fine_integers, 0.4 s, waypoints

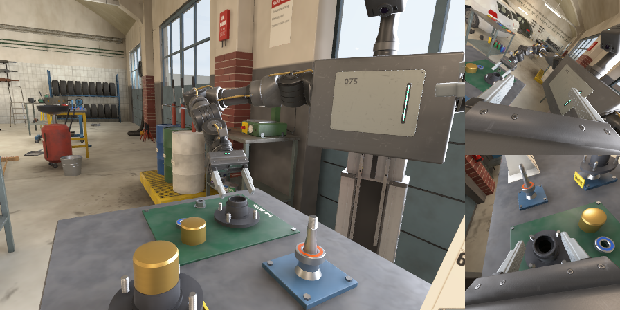R 424 -242 76, 40 69 -60, 87 -50 0, 72. L 350 159 357, -29 -95 -7, -89 24 38, 110. Base. Camera 963 131 314, -79 -57 -21, -59 81 3
42365,-24221,7624,-21370,-12389,-10667,7248,34966,15937,35694,12442,-11357,6745,11000,0,0,0

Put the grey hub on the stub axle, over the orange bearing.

42765,-23875,6265,-21366,-12393,-10671,7248,34953,15957,35695,12441,-11358,6748,11000,20,0,-1
